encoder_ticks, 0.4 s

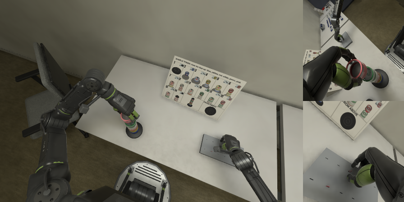R joints 43 69 -67 103 40 -45 51, 482 -355 40, 0 1 -100, 100 -2 0, 11, tips 15 29 124, 15 66 126, 6 43 74, -10 40 66, -21 39 60. L joints 57 47 -32 112 104 -98 -37, 383 172 284, 0 0 -100, 11 99 0, 50, tips 16 -15 124, 24 -80 125, 6 -80 125, -10 -43 56, -22 -42 51. Torso joints 461. Base. Camera 224 -10 877, 41 15 -90, 35 -94 0
2541,2834,1281,3224,2507,1536,2628,11,15,29,124,15,66,126,6,43,74,-10,40,66,-21,39,60,2693,2581,1679,3319,3234,931,1632,50,16,-15,124,24,-80,125,6,-80,125,-10,-43,56,-22,-42,51,461,0,0,2048

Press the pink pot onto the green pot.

2540,2833,1281,3220,2507,1540,2625,10,15,29,124,15,65,125,6,43,74,-10,40,65,-21,39,59,2662,2585,1674,3323,3213,949,1610,35,18,-44,117,22,-64,123,6,-66,121,-10,-43,56,-21,-41,52,461,0,0,2048
